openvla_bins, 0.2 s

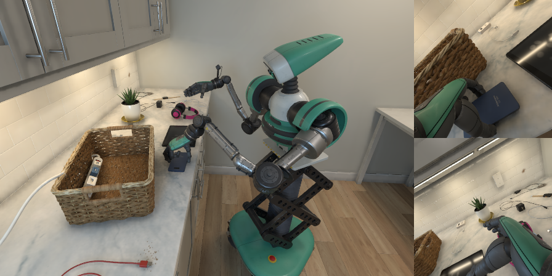R -78 -254 1338, -52 72 -47, -84 -30 46, 96, tips 15 -12 123, 21 106 124, 4 106 125, -13 107 122, -28 104 102. L -126 95 1028, -2 88 47, 100 5 -5, 70, tips 15 -2 125, 24 -87 126, 6 -88 125, -10 -40 66, -21 -39 60. Base. Camera 1494, 1 -88 -47

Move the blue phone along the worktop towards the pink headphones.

128 128 128 128 128 128 255 128 128 128 128 128 128 128 128 128 128 128 128 128 128 128 128 128 128 128 128 128 143 128 128 128 128 128 128 128 128 128 128 128 128 128 128 128 128 128 128
